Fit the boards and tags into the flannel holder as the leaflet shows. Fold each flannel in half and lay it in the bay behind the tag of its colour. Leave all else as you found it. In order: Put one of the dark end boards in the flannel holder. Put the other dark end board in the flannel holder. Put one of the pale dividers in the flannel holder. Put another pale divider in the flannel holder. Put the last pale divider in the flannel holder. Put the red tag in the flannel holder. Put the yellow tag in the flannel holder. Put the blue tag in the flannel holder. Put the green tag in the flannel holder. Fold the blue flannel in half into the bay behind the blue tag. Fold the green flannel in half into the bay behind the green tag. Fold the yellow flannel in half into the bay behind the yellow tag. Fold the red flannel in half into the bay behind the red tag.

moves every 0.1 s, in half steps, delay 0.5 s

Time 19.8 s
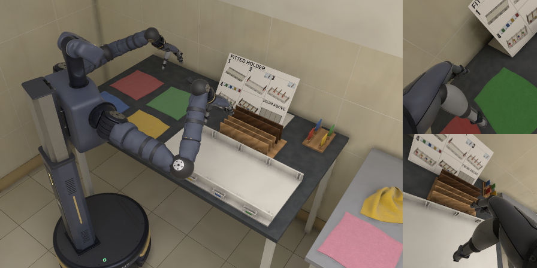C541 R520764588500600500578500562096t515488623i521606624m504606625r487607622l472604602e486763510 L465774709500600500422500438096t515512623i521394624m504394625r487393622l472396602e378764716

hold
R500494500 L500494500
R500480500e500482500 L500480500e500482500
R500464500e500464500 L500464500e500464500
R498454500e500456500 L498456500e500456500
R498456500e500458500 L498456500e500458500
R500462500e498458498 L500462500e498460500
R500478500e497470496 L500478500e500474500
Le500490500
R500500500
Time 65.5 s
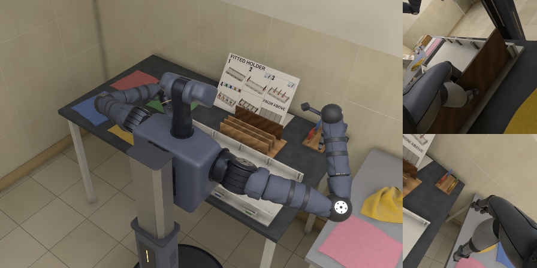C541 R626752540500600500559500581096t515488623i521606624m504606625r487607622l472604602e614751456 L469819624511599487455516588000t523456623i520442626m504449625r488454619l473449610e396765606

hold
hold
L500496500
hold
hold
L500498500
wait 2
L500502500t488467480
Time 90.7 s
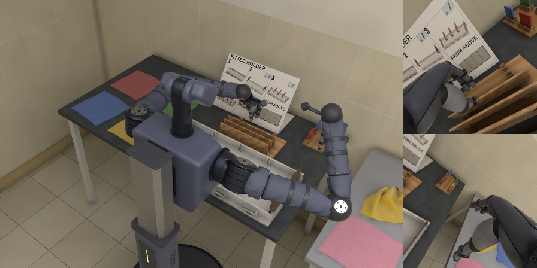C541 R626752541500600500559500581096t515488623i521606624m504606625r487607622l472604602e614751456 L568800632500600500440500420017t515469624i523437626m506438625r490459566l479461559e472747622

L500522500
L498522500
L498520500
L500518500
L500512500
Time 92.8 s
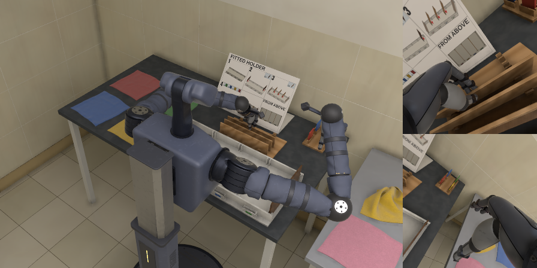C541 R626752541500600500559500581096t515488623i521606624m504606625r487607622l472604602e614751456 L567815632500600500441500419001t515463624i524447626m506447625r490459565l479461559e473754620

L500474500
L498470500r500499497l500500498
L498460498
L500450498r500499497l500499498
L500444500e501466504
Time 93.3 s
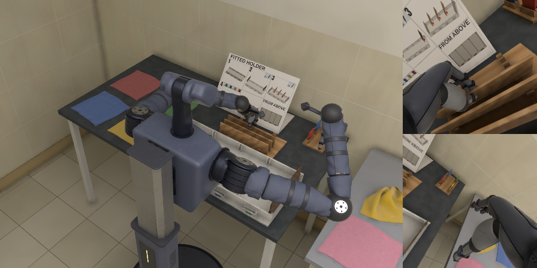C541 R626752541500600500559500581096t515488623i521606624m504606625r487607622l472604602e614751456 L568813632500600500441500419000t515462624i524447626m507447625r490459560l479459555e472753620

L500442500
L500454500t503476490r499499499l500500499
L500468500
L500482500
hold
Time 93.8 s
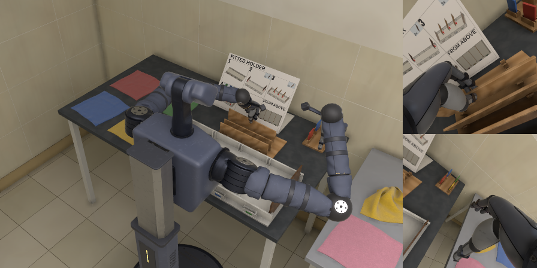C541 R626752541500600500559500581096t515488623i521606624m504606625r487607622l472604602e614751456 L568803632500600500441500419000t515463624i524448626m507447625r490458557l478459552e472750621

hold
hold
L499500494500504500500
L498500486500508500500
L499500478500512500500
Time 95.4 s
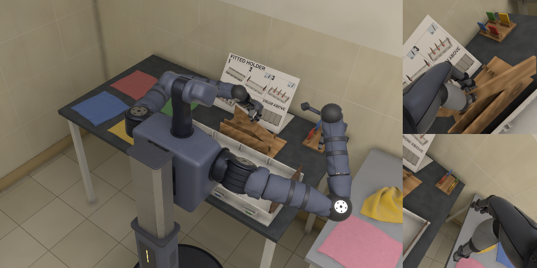C541 R626752541500600500559500581096t515488623i521606624m504606625r487607622l472604602e614751456 L567794615501600500418501443000t515463624i524448626m507447625r490458556l478458551e468744623

L499500447500530500500
L499500447500530500500
L497498445498530500500t504476490i496514494r500499500e506494499
L497498447498530500500
L499498447500530498500
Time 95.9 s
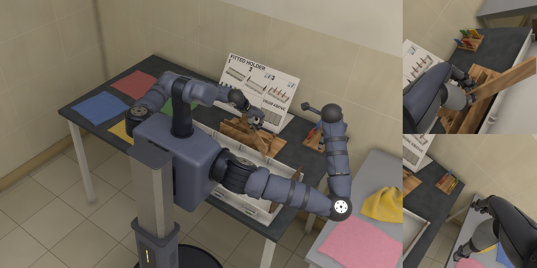C541 R626752541500600500559500581096t515488623i521606624m504606625r487607622l472604602e614751456 L566794600502600499405501469000t515463624i524448626m507447625r490458556l478458551e467745623

L499500447500530498500
L499500447498530500500
L499500445498530500500
L499502447500530500500
L497504447500530500500
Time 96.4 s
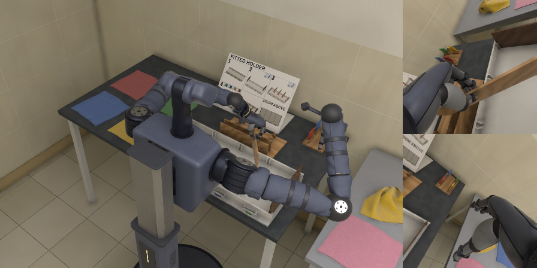C541 R626752541500600500559500581096t515488623i521606624m504606625r487607622l472604602e614751456 L566794585502600499400502498000t515463624i526449625m507447625r490457556l478458551e469745623

L497510447500528498500t505475489i494513494
L499514447498528498500
L500514454498526500500e521506491
L499514460500524500500
L498516468500520500500
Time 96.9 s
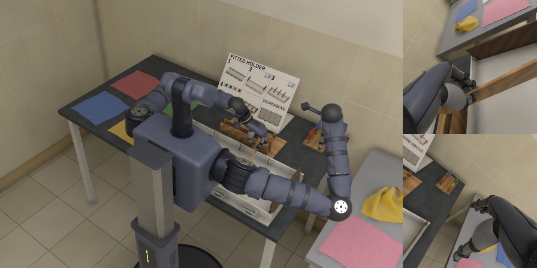C541 R626752541500600500559500581096t515488623i521606624m504606625r487607622l472604602e614751456 L565794571502600499404502527000t515463624i526449625m507447625r490457556l478458551e474746621

L499516476500514500500
L498516482500508500500
L499516490500506500500
L499510496
hold
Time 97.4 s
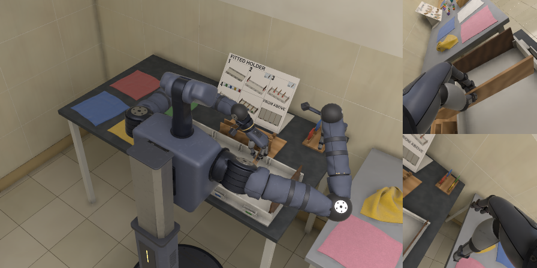C541 R626752541500600500559500581096t515488623i521606624m504606625r487607622l472604602e614751456 L565798558502600498414503550000t515463624i522447626m507447625r490457556l478458551e479749618

hold
L500500500
hold
L500502500498502500500
hold
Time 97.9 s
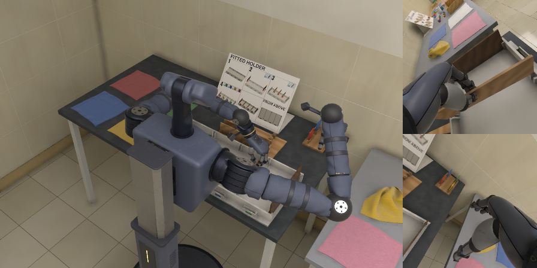C541 R626752541500600500559500581096t515488623i521606624m504606625r487607622l472604602e614751456 L565802554502600498417503556000t515463624i522447626m507447625r490457556l478458551e481751617

L500504502498502500500
L498504502498502500500
L498504500498504500500
L500504500496504500500
L500506502
L500506502t504476490i498514494m499510495
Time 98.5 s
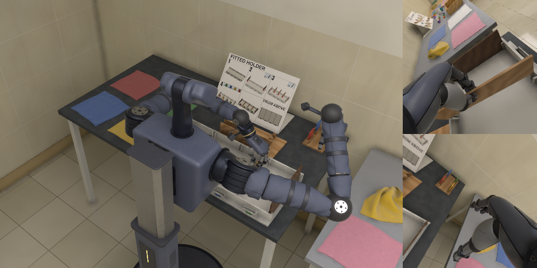C541 R626752541500600500559500581096t515488623i521606624m504606625r487607622l472604602e614751456 L565802554502600497418503557000t515463624i522447626m507447625r490457556l478458551e480752617

L500508500500502500500
L500510500
L498512500
L498510500
hold
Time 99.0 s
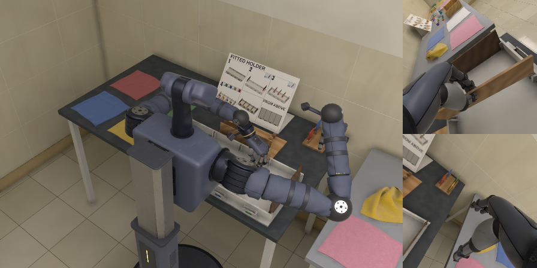C541 R626752541500600500559500581096t515488623i521606624m504606625r487607622l472604602e614751456 L565804554502600494419505559000t515463624i522447626m507447625r490457556l478458551e480754617

L500500500
hold
hold
L500508500
L500516500
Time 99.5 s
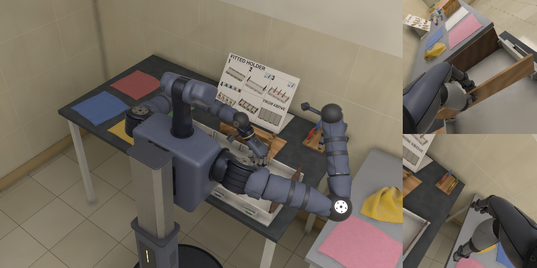C541 R626752541500600500559500581096t515488623i521606624m504606625r487607622l472604602e614751456 L565807554502600494420505559000t515462624i522447626m507447625r490457556l478458551e479755617

L500518500
L500518500
L498520500
L498518500
L500514500
L500510500
L500508500
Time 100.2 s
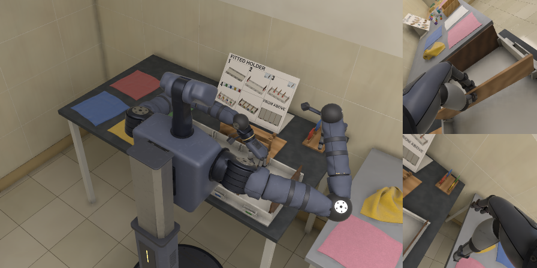C541 R626752541500600500559500581096t515488623i521606624m504606625r487607622l472604602e614751456 L565810554502600494420505559000t515462624i522447626m507447625r490457556l478458551e479757617

L500506500
L498506500
L498506500
L498508500
Lt503476490i498513494m498511494
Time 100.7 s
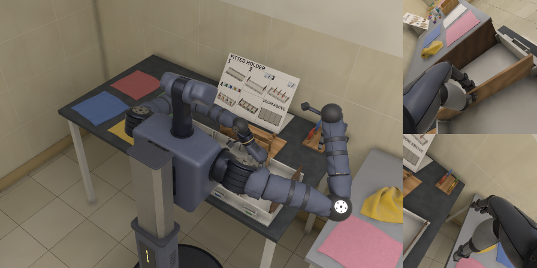C541 R626752541500600500559500581096t515488623i521606624m504606625r487607622l472604602e614751456 L565814554502600494420505559000t516462624i522447626m507447625r490457556l478458551e479760616

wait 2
L498504500t501488496i499507498m499505498
L498502500t499500500i499500500m501500500
Lt500501500i499499500m500499500
Lt500502500i499497500m500497500
Lt500503500i500496500m500496500
L500498500t500506500i500491500m500492500r500501502l500501501
Lt500505500i500493499r500500504l501503503
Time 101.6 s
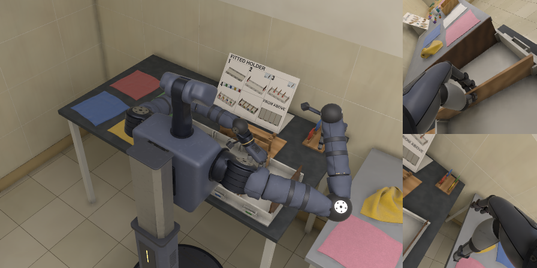C541 R626752541500600500559500581096t515488623i521606624m504606625r487607622l472604602e614751456 L565815554502600494420505559001t515463624i524447626m507447625r490457556l478458551e479760616

Lt500502500m499496500r500501504l501502505
L500498500e500492502
L500486500i501500500r500503504
L500472500r500502504l500499503
L500462500r500501505l500500504
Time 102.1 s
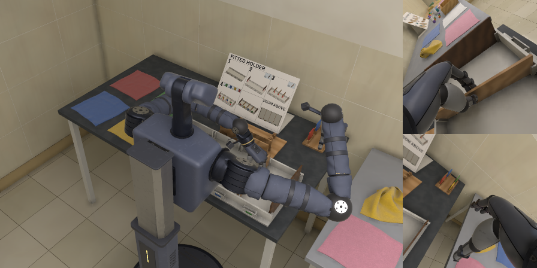C541 R626752541500600500559500581096t515488623i521606624m504606625r487607622l472604602e614751456 L565815554502600494420505559014t515469624i523440626m507440625r490457557l478459552e479760616

L500458500r500500502l500500502
L500458504500496500500r500500501l501500501
L499462510500492500500
L497476524500486500500r500500501
L498490536500478502500
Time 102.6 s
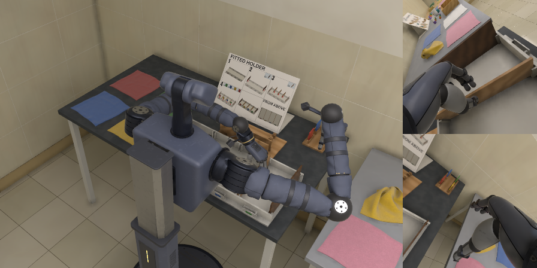C541 R626752541500600500559500581096t515488623i521606624m504606625r487607622l472604602e614751456 L565811554502600494420505559017t515470624i524437625m507437625r490460564l478460557e479757617

L498494546500472502500
L500496552500468500500e474484513
L498498552502466500500e472488513
L498498552502466502500e477496509
L498498552502466502500e479498507
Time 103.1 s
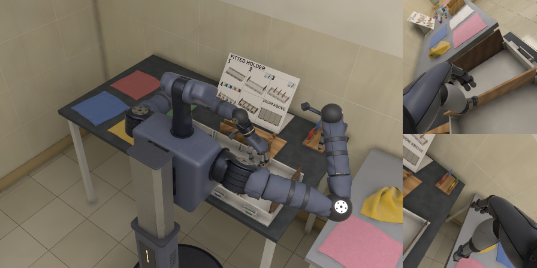C541 R626752541500600500559500581096t515488623i521606624m504606625r487607622l472604602e614751456 L565802558502600494415505552017t515469624i524437625m507437625r490460566l479461559e477752619

L497498554502466502500e483494506
L497498554500466502500
L498498552500466500500
L498498552502466500500
L498498552502466502500
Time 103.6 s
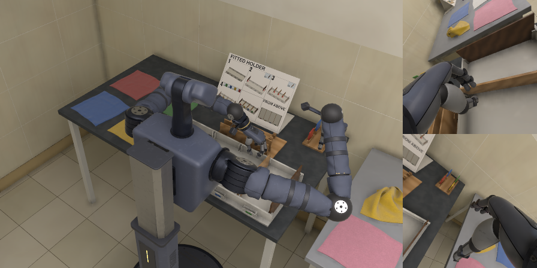C541 R626752541500600500559500581096t515488623i521606624m504606625r487607622l472604602e614751456 L564801572502600496403503523017t515469624i524437625m507437625r490460566l479461559e470750622

L497498554502466502500
L499498554502466502500
L500498552502466502500
L498498552502468500500
L498498552502468500500
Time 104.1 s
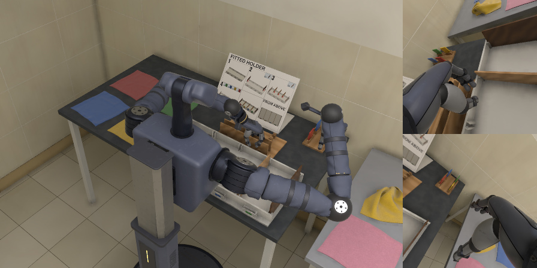C541 R626752541500600500559500581096t515488623i521606624m504606625r487607622l472604602e614751456 L564801587503600497401502490017t515469624i524437625m507437625r490460566l479461559e466750623

L497498554502466502500e502494500
L498498552502466502500e508490499
L500498552502466502500e508492499
L498498552500466502500
L498498552502466500500
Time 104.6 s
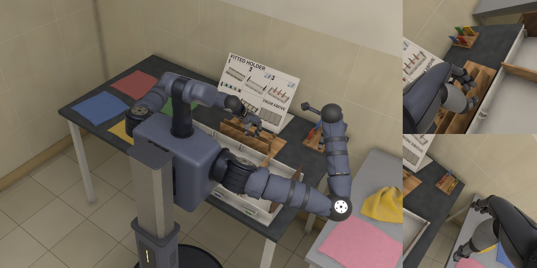C541 R626752541500600500559500581096t515488623i521606624m504606625r487607622l472604602e614751456 L563800602502600499409501459017t515469624i524437625m507437625r490460566l479461559e464750624

L498500548502470500500
L499504540500474502500
L499516526500482502500
L500530514502490500500
L499538508
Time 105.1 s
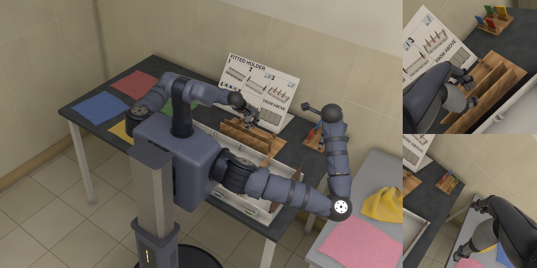C541 R626752541500600500559500581096t515488623i521606624m504606625r487607622l472604602e614751456 L563800617500600499427500431017t515469624i524437625m507437625r490460566l479461559e466749623

L500538502
L500532500e500510498
L498526498
L500520500
L500522500
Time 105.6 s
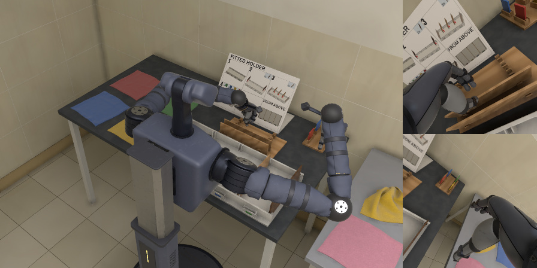C541 R626752541500600500559500581096t515488623i521606624m504606625r487607622l472604602e614751456 L563803625500600500441500420017t515469624i524437625m507437625r490460566l479461559e468751622

L500520500
L498518500
L498512500
L500504500
hold
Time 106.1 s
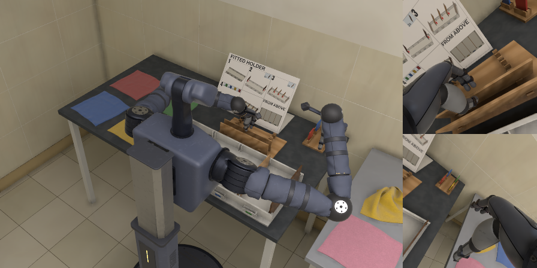C541 R626752541500600500559500581096t515488623i521606624m504606625r487607622l472604602e614751456 L563812626500600500441500419017t515469624i524437625m507437625r490460566l479461559e468755621

hold
Lt500497500i500503500m500504500
Lt500496500i500504500m500505500
L498500498i500504500m500505500
Lt500496500i500504500m500505500
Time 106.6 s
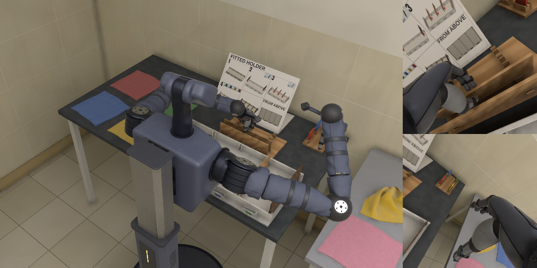C541 R626752541500600500559500581096t515488623i521606624m504606625r487607622l472604602e614751456 L563816626500600500441500419017t515469624i524437625m507437625r490460566l479461559e468757621

Li500504500m500505500
Lt500497500i500505500m500505500
Lt500501500i500505500m500501500
Li500505500
Lt501490497i499503498m499505497r500500499
Lt502479492i497506496m499510495r500500497l500500497
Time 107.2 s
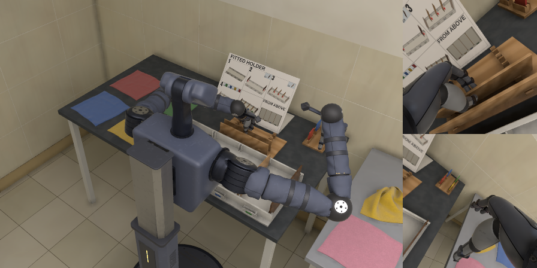C541 R626752541500600500559500581096t515488623i521606624m504606625r487607622l472604602e614751456 L562816625500600500441500419006t515465624i524443625m507444625r490460566l479461559e468757621

Lt503473489i497509495m499512494
Lt503476490r500500497
Li498511496r500500497l501499498
Lr500500497l501499498
Lm498513493r500500497l500499498
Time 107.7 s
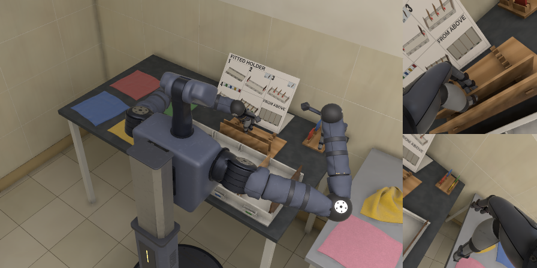C541 R626752541500600500559500581096t515488623i521606624m504606625r487607622l472604602e614751456 L562816625500600500441500419003t515465624i524447626m506447625r490460566l479461559e468757621

hold
Lr500499497l500500498
hold
Li497510495r500499498l500499498
L500496500
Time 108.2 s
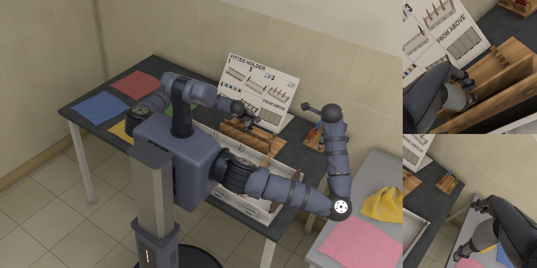C541 R626752541500600500559500581096t515488623i521606624m504606625r487607622l472604602e614751456 L562816625500600500441500419001t515462624i524447625m507447625r490460561l479460555e468757621

L500488500r500499499l500499499
L500480500
L498476500
L498472500r499499499
L500468500
L500464500e501476504
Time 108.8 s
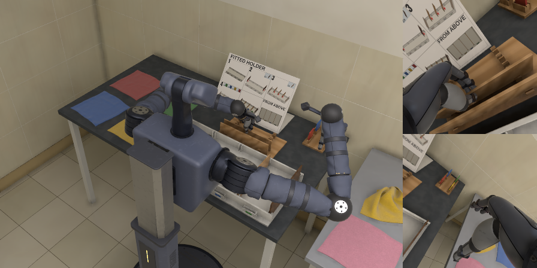C541 R626752541500600500559500581096t515488623i521606624m504606625r487607622l472604602e614751456 L563815625500600500441500419000t515462624i523447625m507447625r490459557l478458552e468756621

L500454500
L498444498
L497442494500504500500
L493450489500510500500
L486470482500518500500
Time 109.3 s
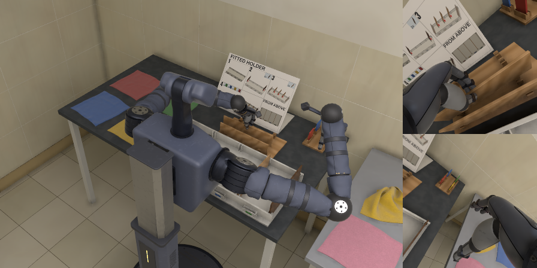C541 R626752541500600500559500581096t515488623i521606624m504606625r487607622l472604602e614751456 L563808625500600500441500420000t515462624i523446625m507447625r490458556l478458551e468754622

L483488474500526500500
L482498469498530500500
L480502467498530500500e465494508
L480500467500530498500
L480500467500530498500t501477490i498510496r500499500
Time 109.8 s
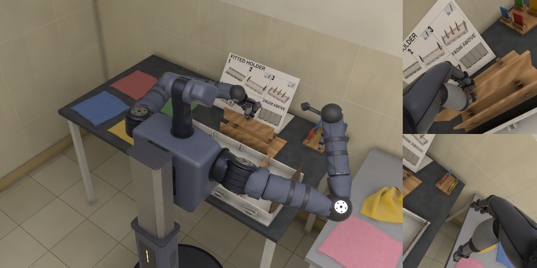C541 R626752541500600500559500581096t515488623i521606624m504606625r487607622l472604602e614751456 L561794624500600500436501423000t515462624i523446625m507447625r490458556l478458551e467747623

L480502467498530500500
L480500467498530500500
L480500469500530498500
L480500467500530498500
L480498467498530500500
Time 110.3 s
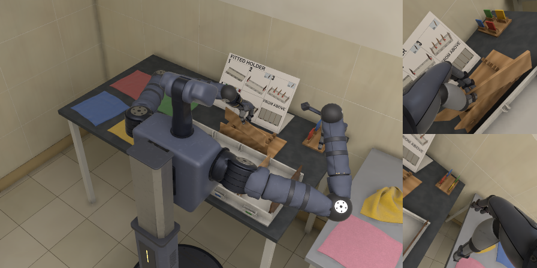C541 R626752541500600500559500581096t515488623i521606624m504606625r487607622l472604602e614751456 L556794614501600500416501446000t515462624i523446625m507447625r490458556l478458551e456746626

L482498468498530500500
L482500469498530498500
L480502469498530500500
L480500467500530500500
L480500467500530498500e484494500
